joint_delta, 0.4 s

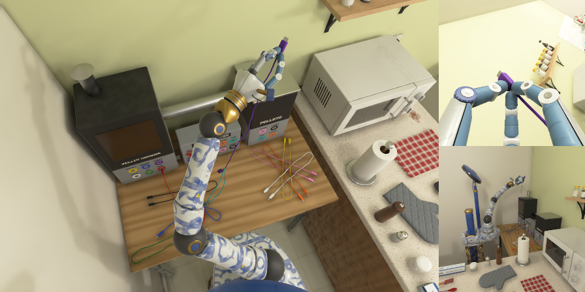R joints -66 52 -130 80 3 28 -143, 499 -138 818, 44 -85 28, 13 -25 -96, 6, tips 0 -16 147, 9 3 147, -7 3 146. Torso joints 588. Base. Camera 9 180 1335, 47 -15 -87, -32 -95 -1

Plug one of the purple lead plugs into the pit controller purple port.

R540443518382487547484494t500500500i488499495m511499495 B500500500
